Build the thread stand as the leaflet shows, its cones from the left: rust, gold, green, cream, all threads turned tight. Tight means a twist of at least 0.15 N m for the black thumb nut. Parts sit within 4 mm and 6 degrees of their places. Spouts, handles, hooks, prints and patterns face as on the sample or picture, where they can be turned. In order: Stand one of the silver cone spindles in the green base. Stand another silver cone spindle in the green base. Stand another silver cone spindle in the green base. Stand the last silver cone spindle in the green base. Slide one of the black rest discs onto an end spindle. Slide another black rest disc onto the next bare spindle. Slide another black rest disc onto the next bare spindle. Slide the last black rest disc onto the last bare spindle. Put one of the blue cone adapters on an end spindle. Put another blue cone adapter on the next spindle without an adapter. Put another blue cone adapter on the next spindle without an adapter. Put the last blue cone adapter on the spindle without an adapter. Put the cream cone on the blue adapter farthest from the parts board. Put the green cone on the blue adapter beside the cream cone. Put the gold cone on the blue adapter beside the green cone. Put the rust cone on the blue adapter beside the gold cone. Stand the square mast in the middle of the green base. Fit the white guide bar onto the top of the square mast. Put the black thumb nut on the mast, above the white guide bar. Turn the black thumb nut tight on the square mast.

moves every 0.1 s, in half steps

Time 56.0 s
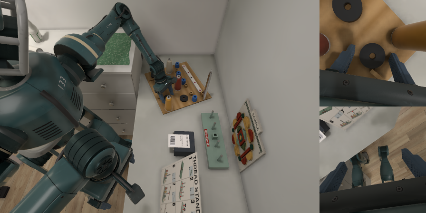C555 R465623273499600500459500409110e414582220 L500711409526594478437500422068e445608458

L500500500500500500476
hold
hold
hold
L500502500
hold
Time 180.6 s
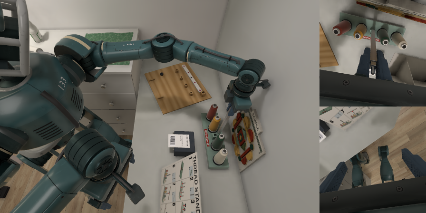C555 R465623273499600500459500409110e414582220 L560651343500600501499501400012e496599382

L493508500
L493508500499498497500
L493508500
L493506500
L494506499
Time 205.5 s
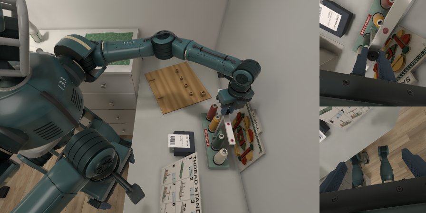C555 R465623273499600500459500409110e415583220 L557651344500600502597500525021e497600387

L500500500500542500492
L500500500499586502500
L500500500499608502504
L500502500499608502500
L500502500499608502500e497496501
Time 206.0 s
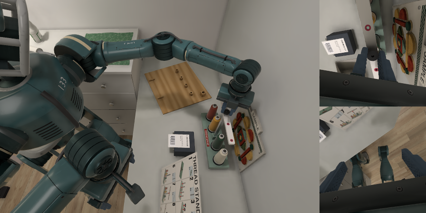C555 R465623273499600500459500409110e415583220 L557651344500600501586501449021e497601387

L500502500499608502500
L500502500499608502500
L498502499499610502500
L497502501500608500500
L499502502500608500500e503496499
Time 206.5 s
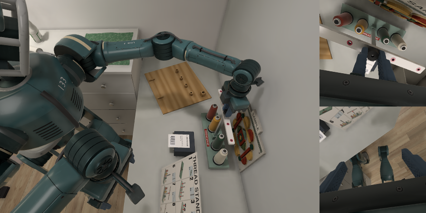C555 R465623273499600500459500409110e415583220 L557651344500600501505501400021e497601388

L500502500501608503500
L500502500501610503500
L500502500500610500500
L499502502500608500500
L500502500499608502500e498500499
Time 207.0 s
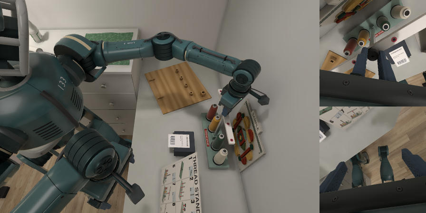C555 R465623273499600500459500409110e415582220 L557651344500600501420501440021e497602387

L500502500499608502500
L500502500499610502500
L500502500499610502500e497498501
L499502502499608502500
L499502502499608502500
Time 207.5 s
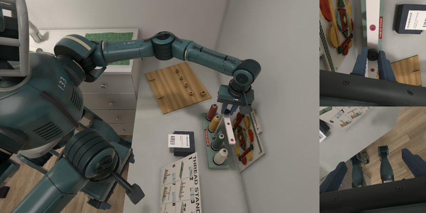C555 R465623273499600500458500409110e415583220 L557651344500600501406500534021e497601387

L498502499502608501500
L498502499502602501500
L500502500502566501500
L499502502
hold
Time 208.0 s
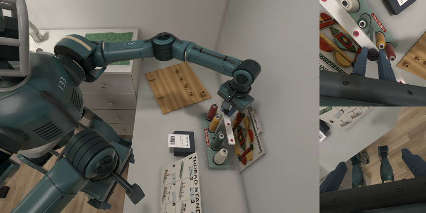C555 R465623273499600500459500409110e415583220 L557651343500600501440499580021e497602387

hold
L499502502502500501510
hold
hold
hold
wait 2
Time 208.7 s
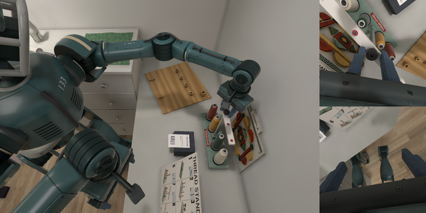C555 R465623273499600500459500409110e415583220 L557651344500600502440499580031e497602388

hold
hold
L500498500500494500500
L500498500500454500500e501494498
L500500500500412500500
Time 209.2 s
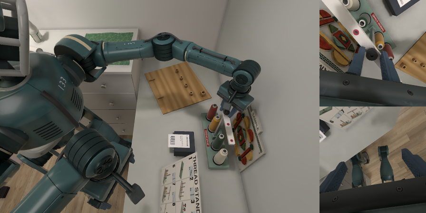C555 R465623273499600500459500409110e415582220 L557651344500600502430498572031e497602387

L500500500498390499500
L500502500500386500500e496496502
L502500501500386500500
L501498498501386498500
L500500500501386498500
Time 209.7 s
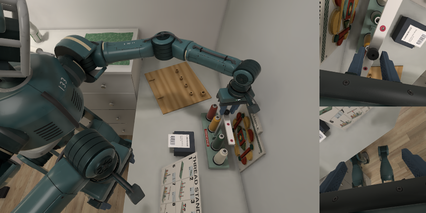C555 R465623273499600500458500409110e415583220 L557651344500600501402500479031e497601387

L500502500500386500500
L500500500500384500500e501498498
L500500500500384500500
L500500500500386500500
L500502500500386500500e501500498
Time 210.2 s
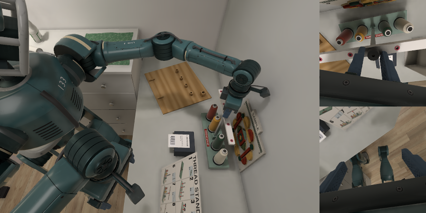C555 R465623273499600500459500409110e415582220 L557651344500600501468501405031e497602387

L500500500500386500500
L500498500501386498500
L500500500500386500500e500498500
L500500500500386500500
L500500500500384500500
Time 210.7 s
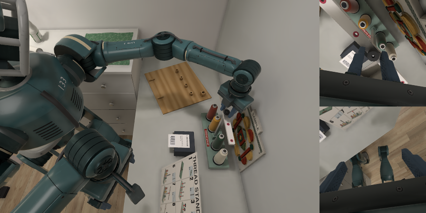C555 R465623273499600500458500409110e415583220 L557651344500600501565501424031e497601387

L500500500500384500500e500498500
L500500500501386498500
L500498500501386498500
L500500500500386500500e501498498
L500502500500392500500
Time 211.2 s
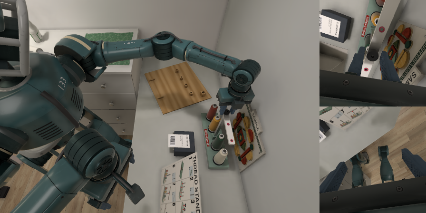C555 R465623273499600500458500409110e415583220 L557651344500600501598500517031e497601387

L500500500500430500500
hold
L500500500500496500500
L500500500500500500483
hold
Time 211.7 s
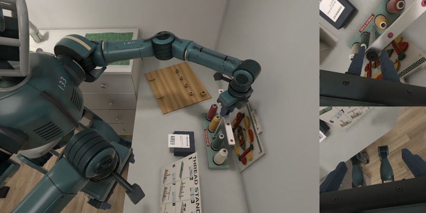C555 R465623273499600500459500409110e415583220 L557651344500600501588500547031e497601387

L500500500
hold
hold
hold
L500500500500546500500
L500500500500592500500e500496500
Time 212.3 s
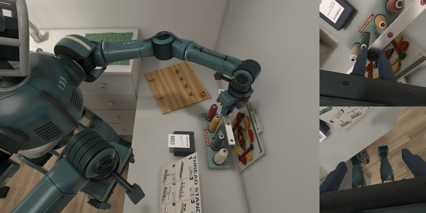C555 R465623273499600500459500409110e415583220 L557651344500600501593500536021e497601387

L500500500500614500500
L500500500499614502500
L500500500499614502500
L498500499499616502500
L498500499499616502500e497496501
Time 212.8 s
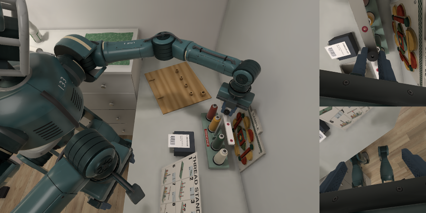C555 R465623273499600500459500409110e415583220 L557651344500600501579501439021e497602387

L497500501499614502500
L499500502501614503500
L499502502502614501500
L500502500502614501500e500500496
L499502502502614501500
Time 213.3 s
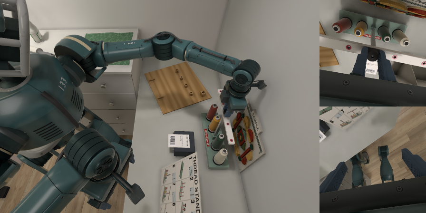C555 R465623273499600500459500409110e415583220 L557651344500600501488501401021e497601388

L499502502502616501500
L499502502502614501500
L499502502502614501500e503496495
L500502500502614501500
L500502500502614501500
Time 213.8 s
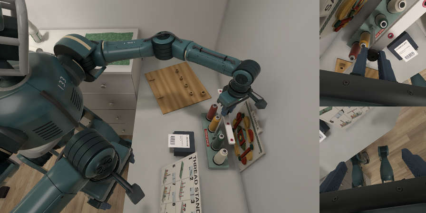C555 R465623273499600500459500409110e415582220 L557651344500600501408501460021e497601388

L500502500499614502500
L499502502499614502500e499498502
L499502502499616502500
L500502500502616501500
L500502500502606501500
